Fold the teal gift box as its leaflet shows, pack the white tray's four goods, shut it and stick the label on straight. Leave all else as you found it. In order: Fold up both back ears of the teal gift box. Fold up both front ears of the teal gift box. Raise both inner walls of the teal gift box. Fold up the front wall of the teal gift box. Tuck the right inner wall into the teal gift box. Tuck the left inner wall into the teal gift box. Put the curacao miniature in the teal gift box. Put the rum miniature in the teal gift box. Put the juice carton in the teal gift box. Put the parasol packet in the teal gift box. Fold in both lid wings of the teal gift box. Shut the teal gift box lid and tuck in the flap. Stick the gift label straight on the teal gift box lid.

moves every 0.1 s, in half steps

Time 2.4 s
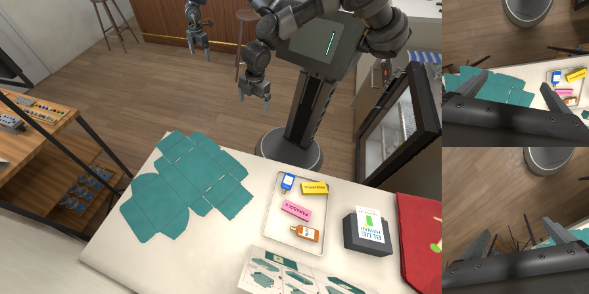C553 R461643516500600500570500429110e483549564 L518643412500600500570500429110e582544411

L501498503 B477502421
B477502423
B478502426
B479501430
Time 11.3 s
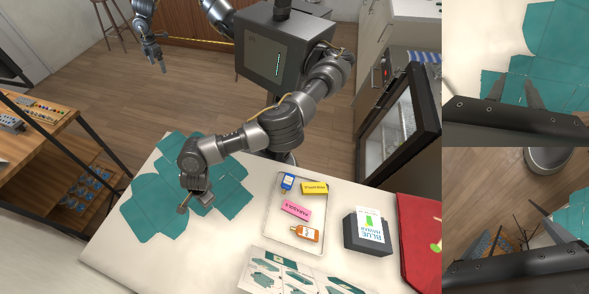C553 R406643492500600500566500425110e433549543 L466680323493600507431490572040e528593335

R499500502498500499500
R495500509497502498500
R491500516492502498500
R488502521490504497500
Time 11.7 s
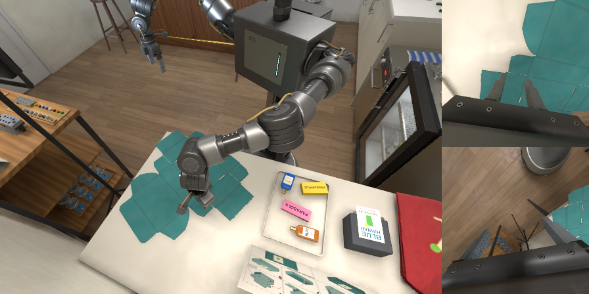C553 R405643493501600496565496424110e434551545 L466680323493600507431490572040e528593335

R486506524487504495500e508522542
R486508529485504494500e510526547
R483512529481504493500e511538557
R484518532477504492500e510552563
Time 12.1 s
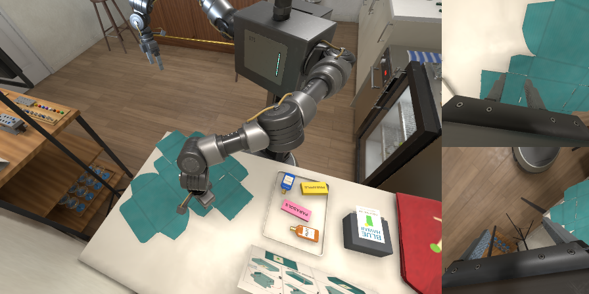C553 R401645499505599484562484423110e436556555 L466680323493600507431490572040e528593335

R484526532473502491500e510562563
R484534528471500490500
R486544520467498490500
R490552510464496491500
